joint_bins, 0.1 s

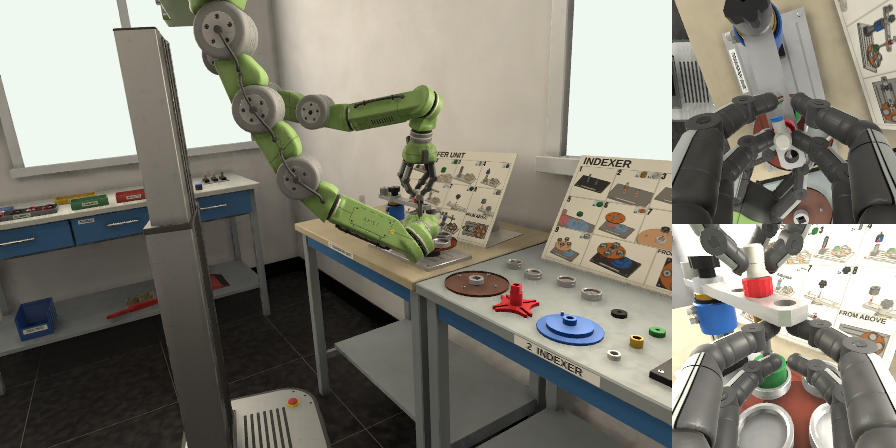R joints 18 17 -3 48 -114 94 123, 568 -95 119, 50 87 -3, 87 -50 0, 3, tips 18 -10 147, 18 10 146, -18 10 147, -18 -10 147. L joints -32 38 25 35 36 -134 -104, 565 -43 195, -2 28 -96, 100 -5 -3, 9, tips 19 13 147, 18 -13 146, -18 -13 147, -18 13 147. Torso joints 833. Base. Camera 63 -1243 455, 20 94 -26, 97 -23 -8

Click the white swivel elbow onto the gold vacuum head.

128 128 128 128 128 128 128 6 128 128 128 128 128 128 128 128 128 128 128 128 128 128 129 128 129 127 129 19 128 128 128 128 128 128 128 128 128 128 128 128 128 128 128 128
